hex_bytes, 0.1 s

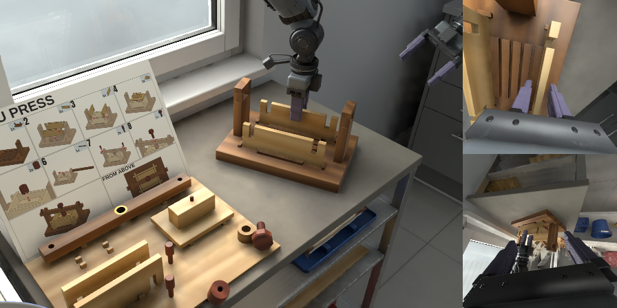R 491 557 1122, -71 66 -22, 52 29 -80, 94. L 186 664 1071, 0 100 0, 41 0 91, 34. Base. Camera 756, 1 60 80, 100 -2 0

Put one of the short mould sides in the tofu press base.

80080080080080080000080E7C575F80A8107E2A2E800800800
